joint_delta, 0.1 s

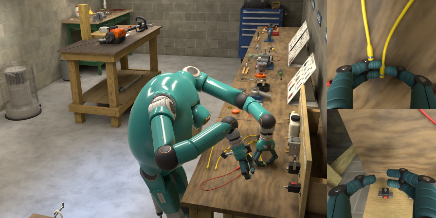R joints 37 78 -17 129 64 -91 -39, 438 -346 105, 42 -10 -90, 2 99 -10, 21, tips 0 -20 129, 12 18 130, -12 18 130. L joints 83 14 -60 70 67 -95 -84, 482 -63 -1, 0 0 -100, 89 47 0, 7, tips 0 15 129, 12 -7 130, -12 -11 130. Torso joints 471. Base. Camera 520 -1679 954, -30 88 -38, 95 31 -3

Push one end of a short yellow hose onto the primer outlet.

R501499499499500500500501t500500500i500500500m500500500 L498500498497498502498493t500489495i500506496m500509496
